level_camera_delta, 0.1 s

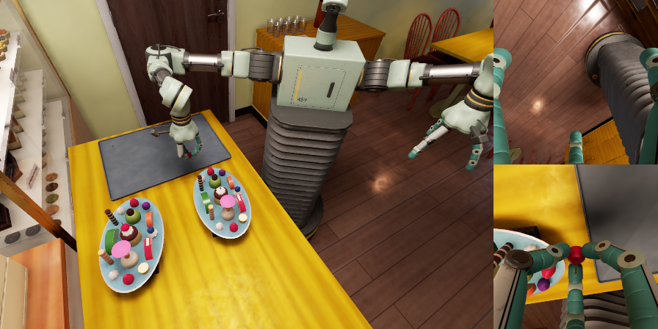R -187 633 622, -1 100 0, 25 0 97, 17, tips 0 -16 146, 14 8 146, -15 8 146. L 554 455 489, 0 100 0, -97 0 -25, 142, tips 0 82 147, 71 -41 147, -71 -41 147. Base. Camera 766, 3 74 67, 100 -4 0

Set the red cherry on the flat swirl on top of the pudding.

R537478449500500500485t500506497i492495497m508496496 L500500500 B500500500
